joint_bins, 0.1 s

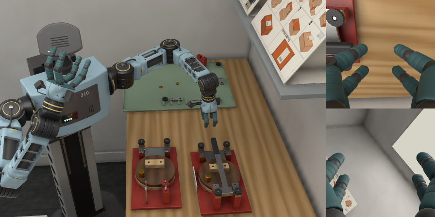R joints 65 27 -25 111 -1 29 120, 350 -66 679, -26 61 75, 29 -70 66, 99, tips 19 -58 131, 19 58 131, -19 58 131, -19 -58 131. L joints 82 104 -79 113 86 -94 -17, 336 511 149, -2 11 -99, -89 45 7, 35, tips 19 26 131, 19 -26 131, -19 -26 131, -19 26 131. Torso joints 729. Base. Camera 1327 -394 1282, -65 43 -63, 56 83 0

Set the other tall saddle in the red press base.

128 128 128 128 128 128 128 227 128 128 128 128 128 128 128 128 128 128 128 128 127 140 127 125 127 132 136 81 128 128 128 128 128 128 128 128 128 128 128 128 128 128 128 128
